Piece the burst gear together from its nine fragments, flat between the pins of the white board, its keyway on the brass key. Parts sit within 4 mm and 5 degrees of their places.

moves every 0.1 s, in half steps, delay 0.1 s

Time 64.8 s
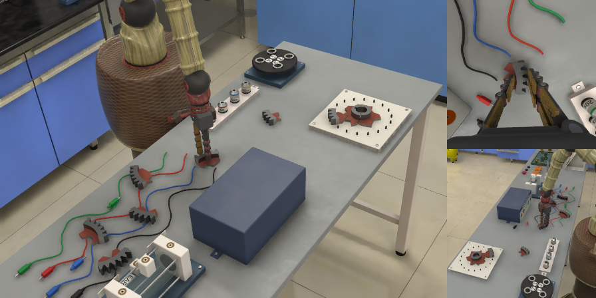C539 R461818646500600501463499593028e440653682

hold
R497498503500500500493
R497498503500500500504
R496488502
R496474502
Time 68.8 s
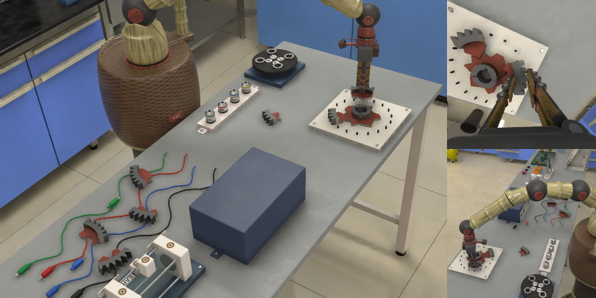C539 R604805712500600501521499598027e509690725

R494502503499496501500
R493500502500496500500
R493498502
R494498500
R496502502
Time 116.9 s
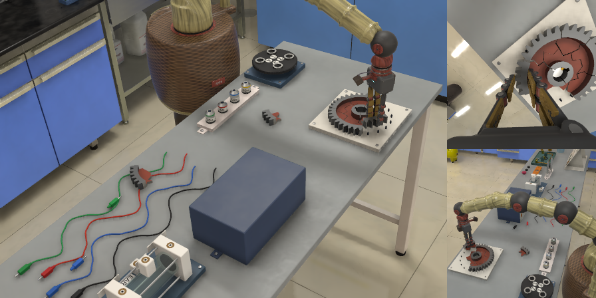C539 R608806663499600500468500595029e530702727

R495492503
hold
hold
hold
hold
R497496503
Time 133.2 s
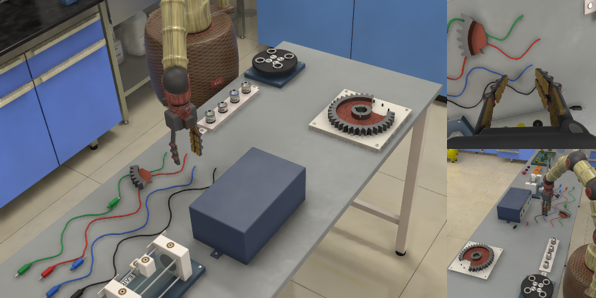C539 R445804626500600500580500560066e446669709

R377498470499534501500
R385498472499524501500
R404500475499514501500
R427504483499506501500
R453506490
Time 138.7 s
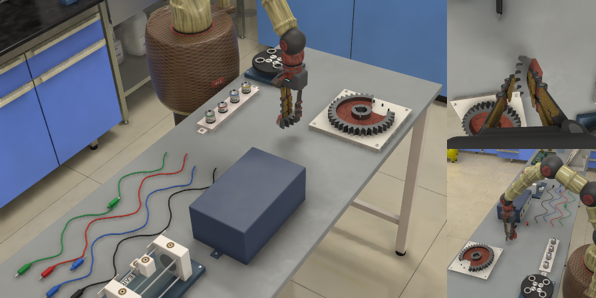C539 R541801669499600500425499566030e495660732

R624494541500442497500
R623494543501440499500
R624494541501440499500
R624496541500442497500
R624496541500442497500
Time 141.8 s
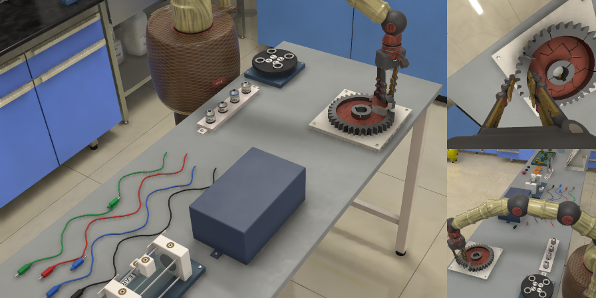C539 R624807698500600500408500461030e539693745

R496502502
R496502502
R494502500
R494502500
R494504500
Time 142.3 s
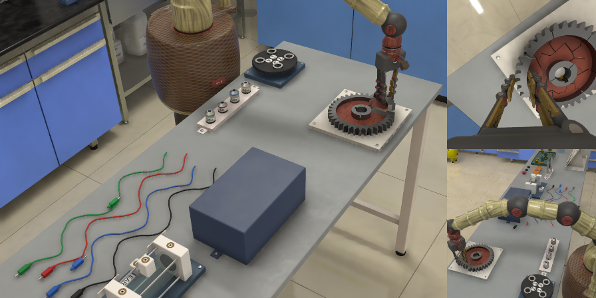C539 R624809698500600500408500460030e539695745

R494506500
R494504500
R494504500
R496502502
R496502502
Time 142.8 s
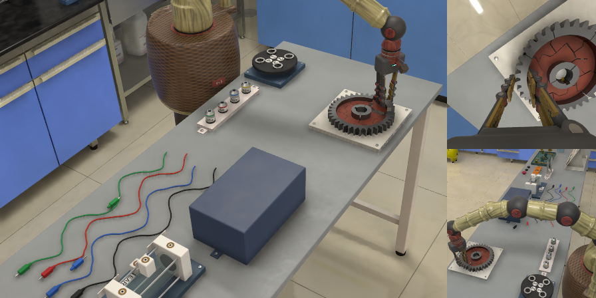C539 R623811698500600500408500460030e539696745

R496502502
R496504502
R497504500
R497504500
hold
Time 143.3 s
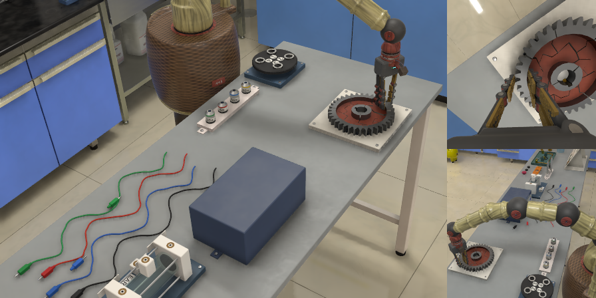C539 R623814698500600500408500460030e540698745

hold
R496498502499500499511
hold
hold
hold
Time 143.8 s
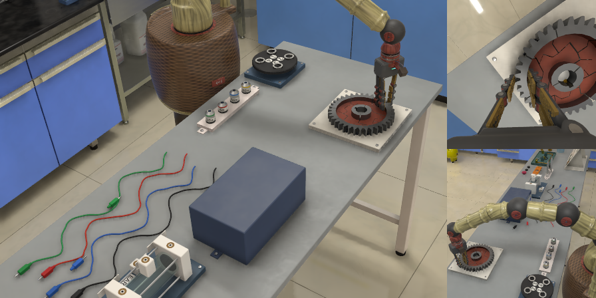C539 R623814698500600500408500460030e540698744

hold
R496496502
R496494502
R496484502
R496470502500500500529
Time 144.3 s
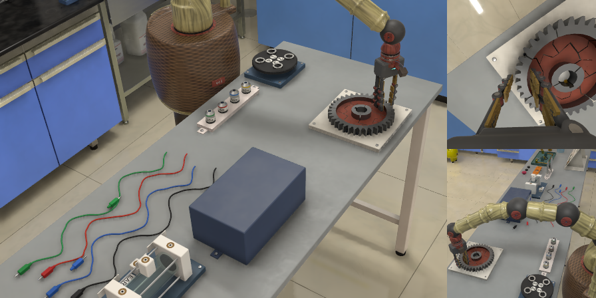C539 R623815698500600500408500460041e540698745

R496460502
R496456502
R496444502
R496430502
R497418500
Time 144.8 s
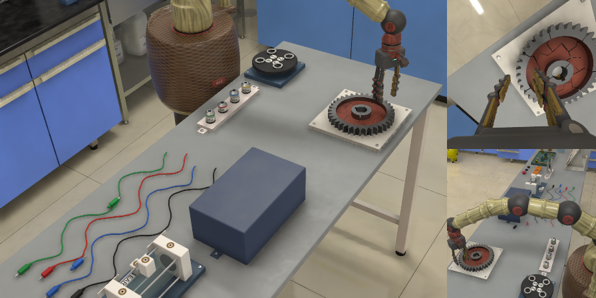C539 R623804698500600500408500460057e538692745

R497418500
R496430502
R496448502
R496470502
hold
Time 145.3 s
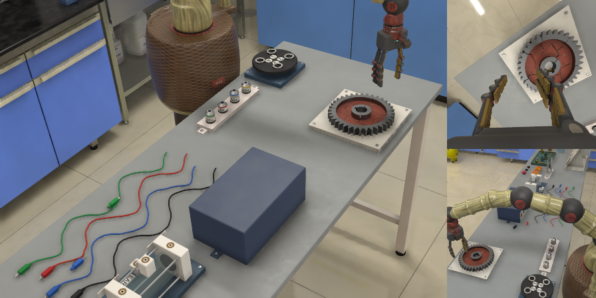C539 R623788698500600499408500460070e535683747

hold
hold
hold
hold
hold
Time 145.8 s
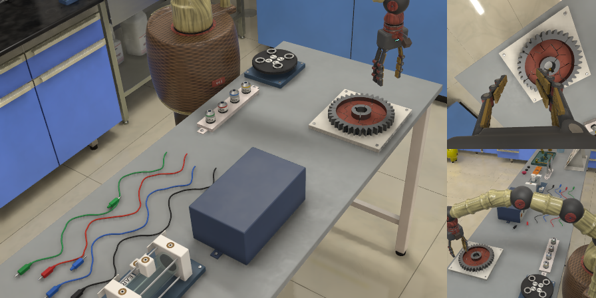C539 R623787698500600500408500460070e535683747

hold
hold
hold
hold
hold
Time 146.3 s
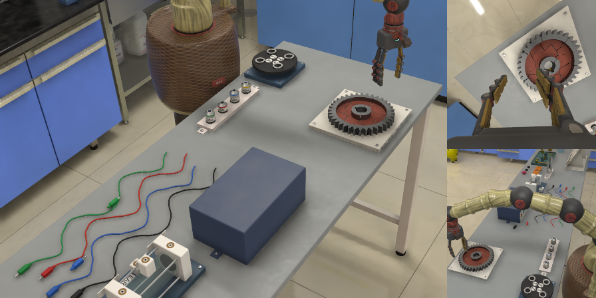C539 R623787698500600500408500460070e535683747

done
